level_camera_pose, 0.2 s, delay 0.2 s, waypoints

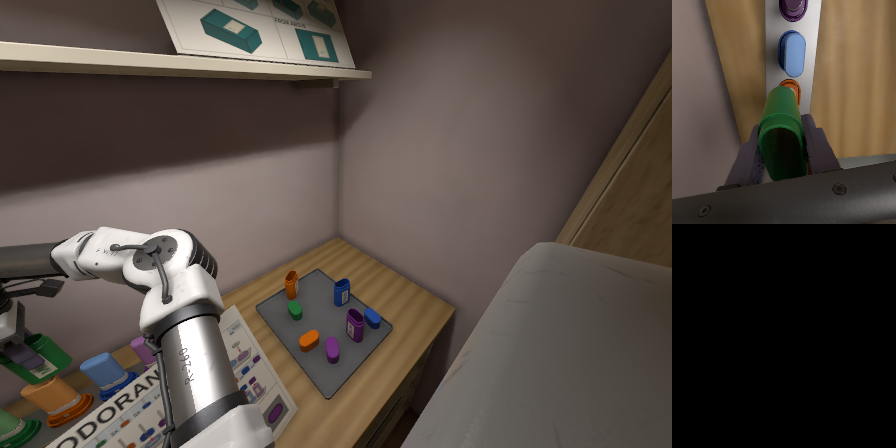R -597 446 249, 0 100 0, 76 0 -65, 35. Base. Head -42 31. Camera 652, 0 51 86, 100 0 0
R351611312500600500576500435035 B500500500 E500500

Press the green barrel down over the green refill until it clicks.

R332612296499600500557500418025
